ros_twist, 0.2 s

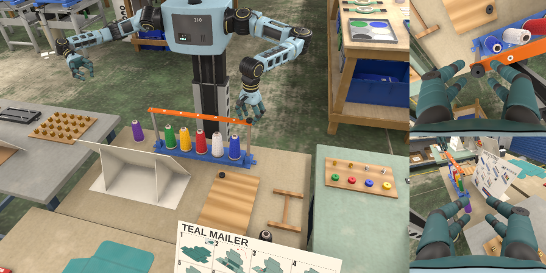R 364 -477 342, 43 81 -40, 88 -47 0, 28, tips 18 -22 131, 19 22 131, -19 22 131, -19 -22 131. L 442 341 263, 0 0 -100, -37 -93 0, 42, tips 19 28 131, 19 -30 131, -19 -29 131, -19 27 131. Base. Camera 1393 500 968, -72 -27 -64, -30 95 -7

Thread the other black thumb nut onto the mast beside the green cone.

right_twist: {linear: {x: 0.001, y: 0.002, z: 0.000}, angular: {x: 0.00, y: 0.00, z: 0.00}}
right_gripper: {position: 0.028}
right_thumb: {thumb_x: 0.000, thumb_y: 0.000, thumb_z: 0.000}
right_index: {index_x: 0.000, index_y: 0.000, index_z: 0.000}
right_middle: {middle_x: 0.000, middle_y: 0.000, middle_z: 0.000}
right_ring: {ring_x: 0.000, ring_y: 0.000, ring_z: 0.000}
left_twist: {linear: {x: 0.004, y: -0.008, z: 0.078}, angular: {x: -0.01, y: 0.05, z: 0.30}}
left_gripper: {position: 0.034}
left_thumb: {thumb_x: 0.000, thumb_y: -0.030, thumb_z: -0.001}
left_index: {index_x: 0.000, index_y: 0.039, index_z: 0.000}
left_middle: {middle_x: 0.000, middle_y: 0.046, middle_z: -0.001}
left_ring: {ring_x: 0.000, ring_y: -0.030, ring_z: 0.000}
cmd_vel: {linear: {x: 0.000, y: 0.000}, angular: {z: 0.00}}
